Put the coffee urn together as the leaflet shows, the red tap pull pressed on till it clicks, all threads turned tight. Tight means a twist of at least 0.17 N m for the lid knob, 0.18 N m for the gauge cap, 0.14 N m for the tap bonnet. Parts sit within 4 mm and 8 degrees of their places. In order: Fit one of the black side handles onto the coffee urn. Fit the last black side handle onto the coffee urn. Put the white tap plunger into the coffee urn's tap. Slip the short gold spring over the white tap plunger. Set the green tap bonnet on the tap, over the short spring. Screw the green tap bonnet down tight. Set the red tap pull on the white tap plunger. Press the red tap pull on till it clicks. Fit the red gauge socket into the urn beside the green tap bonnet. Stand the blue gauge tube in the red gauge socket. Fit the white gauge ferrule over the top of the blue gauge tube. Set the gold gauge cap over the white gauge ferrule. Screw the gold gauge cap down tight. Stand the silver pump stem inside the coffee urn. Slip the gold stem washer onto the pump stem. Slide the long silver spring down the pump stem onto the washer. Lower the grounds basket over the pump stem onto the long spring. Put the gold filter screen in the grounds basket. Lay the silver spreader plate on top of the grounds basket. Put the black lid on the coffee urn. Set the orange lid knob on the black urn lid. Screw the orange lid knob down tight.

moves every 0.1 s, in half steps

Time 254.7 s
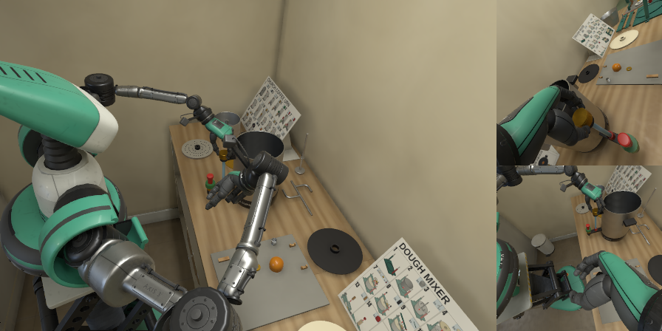C540 R481656400433571479511537592029t515525624i524569625m506569625r490540566l479539560e487632309 L485697501515599492415517550030t516477624i524431625m506432625r490458556l478458551e374645518

L502500504498606500500
L504500504498614500500r500498499
L504498502498614500500
L504498502500604500500
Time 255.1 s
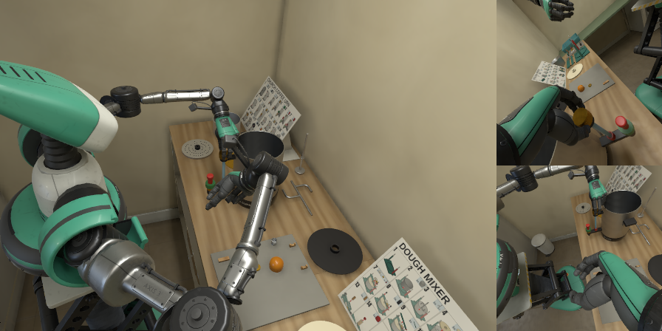C540 R481656400433571479511537592029t515525624i524569625m506569625r490540566l479539560e487632309 L486697501505598483473518595030t517476624i525430626m506431625r490457556l478458551e397652513

L504498502500590500500e641480423
L502496502502560500500
L500496502502528502500t497484496i498511497m500508497
hold
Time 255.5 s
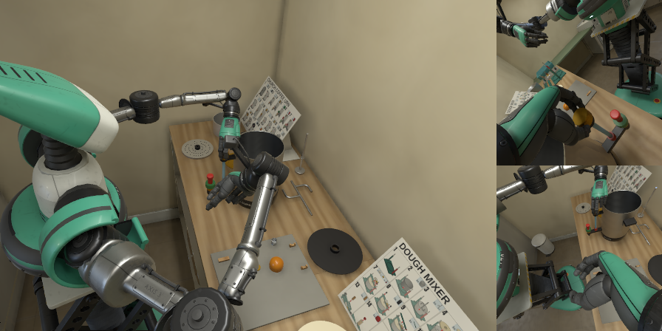C540 R481656400433571479511537592029t515525624i524569625m506569625r490540566l479539560e487632309 L486697501499598482507518598030t518476624i525430626m506431625r490457556l478458551e416650501

hold
hold
L500496502502496500500t499490498i499507498m500505498
L500496502502488500500t500498500i500502500m500501500
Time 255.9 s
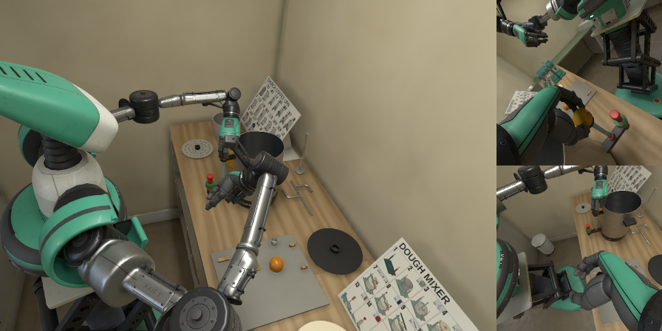C540 R481656400433571479511537592029t515525624i524569625m506569625r490540566l479539560e487632309 L486697501500598482505518598031t516476624i525430626m506431625r490457556l478458551e416650501

L500496502502466500500t500501500i500499500m500499500
L498496502502440502500t501501500i500499500m500499500
L494496500502412502500t500501500i499498500m500498500e370502569
L492496498500394500500t500502500i500498500m500497500
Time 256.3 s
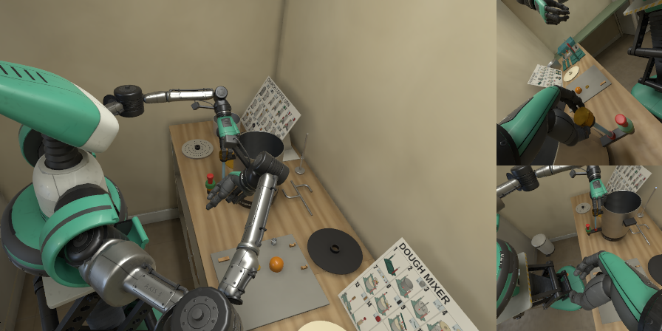C540 R481656400433571479511537592029t515525624i524569625m506569625r490540566l479539560e487632309 L486697501506599485461517591035t516479624i525427626m506429626r490457556l478458551e400651511

L492496496500386500500t501504500i500496500m500496500
L494496496500384500500t501503500i500498500e376468527
L496496494500398498500t500501500i499498500m500498500r500501502l500501501
L498496494500414498500t499500500i499500500r500502506l501502505
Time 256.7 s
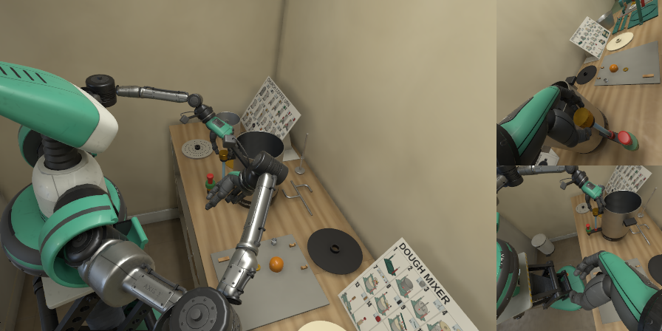C540 R481656400433571479511537592029t515525624i524569625m506569625r490540566l479539560e487632309 L485696501515599493411517542041t517481624i524425626m506425626r490457557l478459552e376646518

L500498494500426498500t498500500r500502504l500502504
L500500496502432498500r500503504l501502504
L498500496500432498500r500502504l501502503
L500500498500426500500
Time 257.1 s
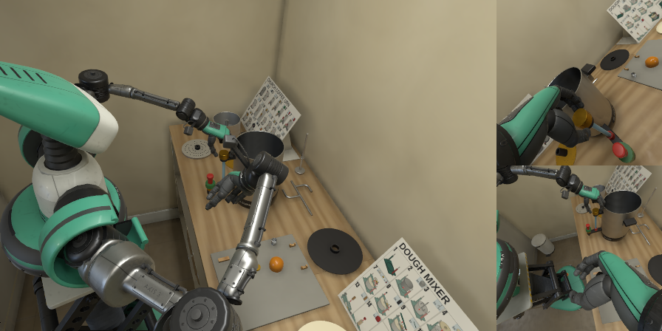C540 R481656400433571479511537592029t515525624i524569625m506569625r490540566l479539560e487632309 L485696500517599500401517502041t515481624i524425626m506426625r490461562l479462557e370642518

L502500500500418500500m500498500l500500502
L506500500502408500500r500499501
L506500500502396500500r500499501l500499501
L504500498502388500500r500499501
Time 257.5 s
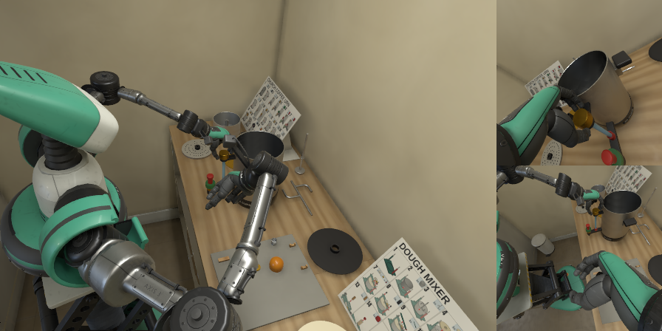C540 R481656400433571479511537592029t515525624i524569625m506569625r490540566l479539560e487632309 L485696500513599510424517438042t515481624i524425626m506424625r490460565l479461559e380643518

L502500496502398500500r500500501
L500502496502420500500m500501500r500500501l500500501
L500502498502454502500
hold
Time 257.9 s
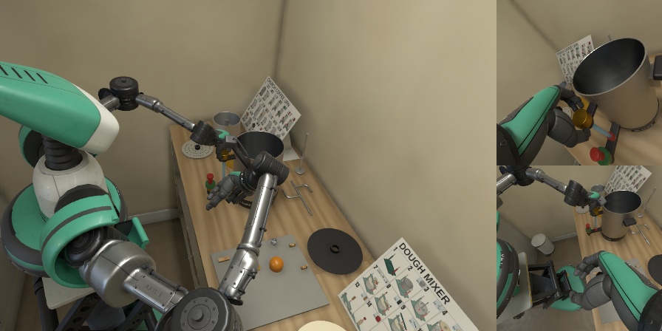C540 R481656400433571479511537592029t515525624i524569625m506569625r490540566l479539560e487632309 L486697500507598516460517410041t515481624i524425626m506425625r490460566l478461560e397644513

hold
L498500500500500500500
hold
Li500502500m500501500
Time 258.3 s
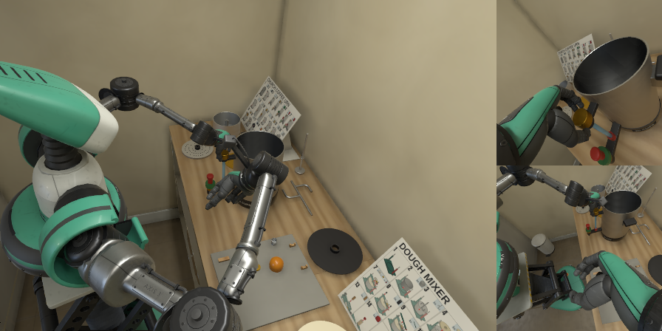C540 R481656400433571479511537592029t515525624i524569625m506569625r490540566l479539560e487632309 L485697500507598516460518410041t515481624i524425626m506425625r490460566l478461560e398645513

L500500500500502500500t500495500i500507500m500505500
L500500500500506500500m500505500
L498500502500508500500t500495500i500507500m500505500
Lt500501500i500502500m500505500
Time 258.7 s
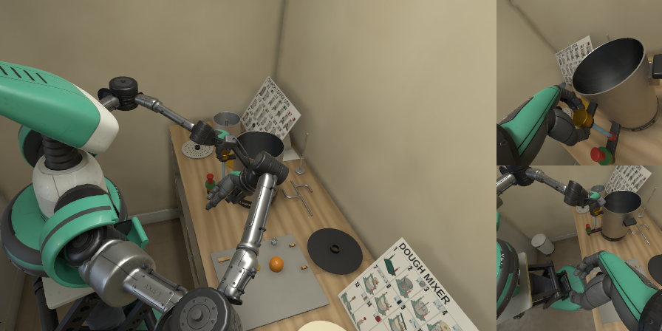C540 R481656400433571479511537592029t515525624i524569625m506569625r490540566l479539560e487632309 L485697500508598516457518411033t515479625i524431626m506430626r490460566l478461560e397645513

L500498500500504500500t500495499i499504499m500502499
L500500500500504500500t501486497i499508498m500504498r500500498l501499498
L500500500500520500500t501479495i499510497m499507497r500500497
L498500500500546500500t501484497i499508498m500505498r500500497l501499497e448492516
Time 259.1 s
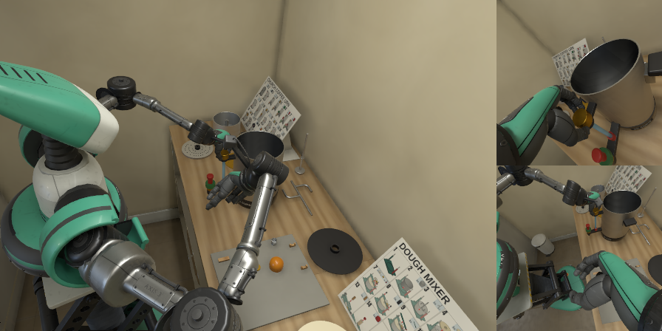C540 R481656400433571479511537592029t515525624i524569625m506569625r490540566l479539560e487632309 L485697500509598515452518414031t515478624i524432626m506432625r490460564l479461558e395645514

L498500502500576500500t501484497i499509498m500506499r500500497
L498500504498600500500r500500497l500500498
L498502504498608500500t502482496i499510498m500507498r500500497l500500498
L498502502498602500500t502480495i498512497m500508497r500500497l500500498e422494507
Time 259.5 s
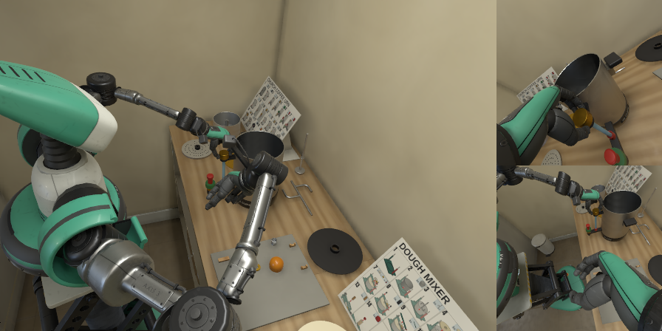C540 R481656400433571479511537592029t515525624i524569625m506569625r490540566l479539560e487632309 L485697500516599506408517465030t516477624i524431626m506432625r490460560l479460555e377644518

L500502502500584500500t501478494i498513496l500499498
L500502502498568500500m500509497r500499497l500499498
L500500500498556500500l500499498
L500502500498552498500l500499498
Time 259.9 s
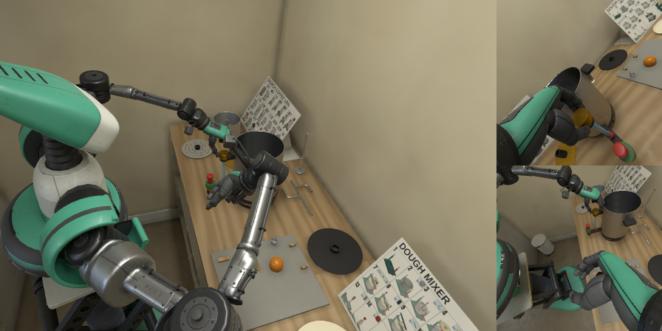C540 R481656400433571479511537592029t515525624i524569625m506569625r490540566l479539560e487633309 L485697501517599498402517509030t516477624i524432626m506432625r490459557l478459552e370643518

L500502500500550498500t499485496i499510497m500505498r499499499l500499498
L500500500500552500500
L500500500500554500500t499483496i499511497m500506498r500499499
L502500500500558500500t499481495i499513497m500508497r500498499
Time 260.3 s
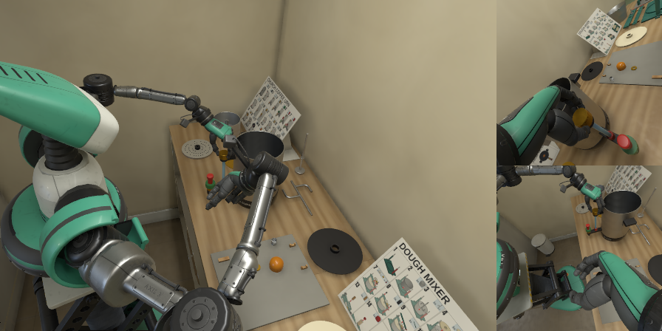C540 R481656400433571479511537592029t515525624i524569625m506569625r490540566l479539560e487633309 L485697501516599493409517538030t516477624i524431625m506432625r490458556l478458551e373645518

L500500500500554500500t499485497i499510498m500506499e538514496
L500498500500548500500t499483496i498511498m500506498
L500498500500534498500t499481495i498512497m500507498
Lt499479494i498514496m500508497
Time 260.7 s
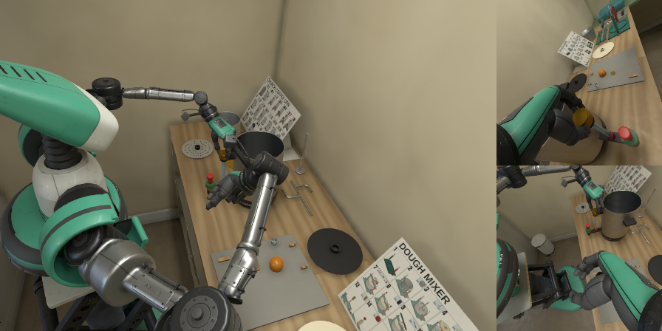C540 R481656400433571479511537592029t515525624i524569625m506569625r490540566l479539560e487632309 L486697501513598489426517565030t517477624i524431626m506433625r490457556l478458551e380648517

hold
Lt498479494
hold
L500500498498504500500
L500498498498516500500
